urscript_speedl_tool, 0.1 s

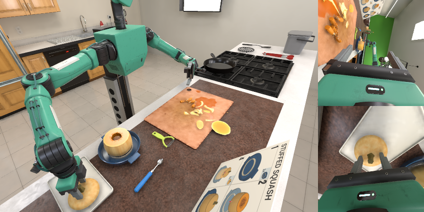R -328 568 279, 0 100 -1, -22 1 97, 51. L 172 458 948, -30 1 -95, 0 -100 -1, 110. Base. Camera 618, -4 59 81, 100 6 0

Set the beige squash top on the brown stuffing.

speedl(in_tool([-0.002, -0.004, -0.004, 0.00, 0.00, 0.00]), a=5) # right
rq_move(227) # right
speedl(in_tool([0.000, 0.000, 0.000, 0.00, 0.00, 0.00]), a=5) # left
rq_move(0) # left
set_base([0.000, 0.000, 0.00])
